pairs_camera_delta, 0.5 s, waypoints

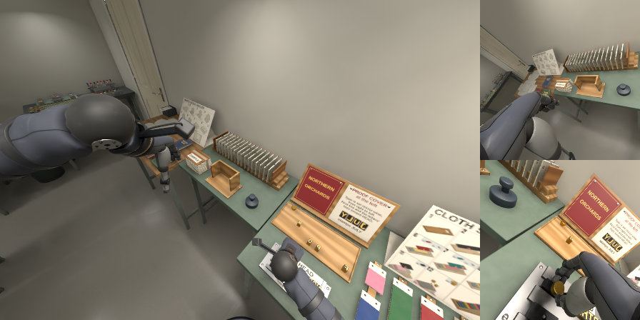R 174 385 645, 0 76 65, 60 -52 61, 14, tips 5 32 123, 24 59 124, 8 63 125, -10 43 55, -22 42 50. L -182 29 426, 0 76 64, 10 64 -76, 96, tips 15 12 123, 21 -106 124, 4 -106 125, -13 -107 122, -28 -104 102. Base. Camera 1617, 0 -76 -65

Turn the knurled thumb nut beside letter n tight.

R: position x=+0 y=+0 z=+0 rotation rx=-0.2 ry=+0.8 rz=+0.4 grip=-13 thumb thumb_x=+11 thumb_y=+12 thumb_z=-2 index index_x=-1 index_y=-3 index_z=-1 middle middle_x=-3 middle_y=-8 middle_z=-3 ring ring_x=+0 ring_y=+0 ring_z=+1 little little_x=+0 little_y=+0 little_z=+0 | L: position x=+1 y=+0 z=-2 rotation rx=+0.1 ry=+0.0 rz=+0.0 | base forward=+0 left=+0 turn_left=-0.1
